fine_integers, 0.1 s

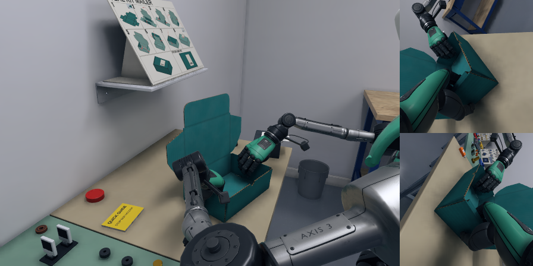R 519 -120 32, 39 11 -91, -5 99 10, 3, tips 15 38 123, 21 56 124, 5 56 122, -13 56 121, -27 57 109. L 512 115 33, 32 -7 -94, 2 100 -6, 24, tips 15 -27 124, 22 -66 125, 4 -66 125, -12 -67 121, -27 -69 109. Base. Camera 66 636 521, 63 -69 -37, -74 -68 1
51926,-11988,3155,-421,27332,1530,318,1469,3757,12256,2135,5574,12435,475,5576,12229,-1254,5639,12072,-2747,5706,10856,51189,11524,3348,176,28108,-925,2403,1459,-2733,12429,2183,-6635,12497,438,-6638,12474,-1243,-6693,12124,-2741,-6868,10901,0,0,0

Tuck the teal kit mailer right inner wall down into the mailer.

51882,-11998,2270,-358,27440,1538,0,2236,6473,11032,2036,4473,11973,493,4179,11432,-1215,5297,11937,-2793,5532,10801,51284,11547,3264,179,28122,-925,2372,1473,-2708,12433,2083,-6435,12497,440,-6663,12455,-1240,-6700,12121,-2710,-6904,10900,-5,-8,-6
